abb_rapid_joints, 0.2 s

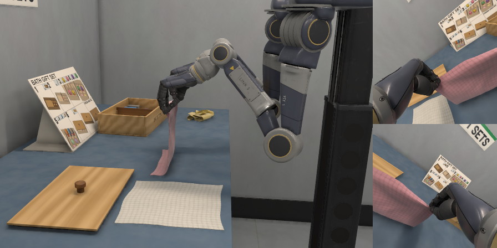R joints 15 9 -38 127 -12 -84 21, 453 -111 215, 27 5 -96, 96 -1 28, 0, tips 14 39 123, 21 47 125, 4 46 125, -13 47 121, -27 49 109. L joints 26 12 -50 127 -11 -85 24, 454 106 215, 28 -5 -96, -96 0 -28, 0, tips 14 -43 122, 22 -47 125, 3 -45 125, -13 -47 122, -28 -49 109. Torso joints 636. Base. Camera 301 1261 475, 8 -96 -26, -100 -8 2
T_ROB_R: MoveAbsJ [15.5,9.3,-37.7,127.2,-11.6,-84.2,21.1], vmax, fine, tool0;
T_ROB_R: g_MoveTo 0.0;
T_ROB_R: Set_thumb [14.0,38.5,123.4];
T_ROB_R: Set_index [21.2,47.0,124.5];
T_ROB_R: Set_middle [4.4,46.2,125.0];
T_ROB_R: Set_ring [-12.8,47.1,121.2];
T_ROB_R: Set_little [-27.3,49.0,109.1];
T_ROB_L: MoveAbsJ [25.6,11.6,-49.7,126.8,-10.7,-84.6,24.2], vmax, fine, tool0;
T_ROB_L: g_MoveTo 0.0;
T_ROB_L: Set_thumb [14.4,-42.6,122.0];
T_ROB_L: Set_index [21.9,-47.2,124.7];
T_ROB_L: Set_middle [2.8,-45.0,124.7];
T_ROB_L: Set_ring [-12.7,-46.6,121.8];
T_ROB_L: Set_little [-27.8,-48.6,109.2];
Set_torso [636.0];
Set_base [0.0,0.0,0.0];

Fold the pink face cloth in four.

T_ROB_R: MoveAbsJ [15.9,3.9,-38.0,128.8,-13.4,-83.1,19.6], vmax, fine, tool0;
T_ROB_R: g_MoveTo 0.4;
T_ROB_R: Set_thumb [19.7,70.4,107.2];
T_ROB_R: Set_index [18.9,29.2,114.9];
T_ROB_R: Set_middle [5.3,37.6,119.4];
T_ROB_R: Set_ring [-12.8,47.9,121.2];
T_ROB_R: Set_little [-27.2,49.0,109.0];
T_ROB_L: MoveAbsJ [26.7,5.2,-50.4,128.3,-13.3,-83.4,21.3], vmax, fine, tool0;
T_ROB_L: Set_thumb [19.5,-68.1,108.4];
T_ROB_L: Set_index [18.3,-28.6,114.6];
T_ROB_L: Set_middle [5.1,-38.1,119.6];
T_ROB_L: Set_little [-27.9,-48.6,109.2];
Set_base [0.2,-0.2,0.0];
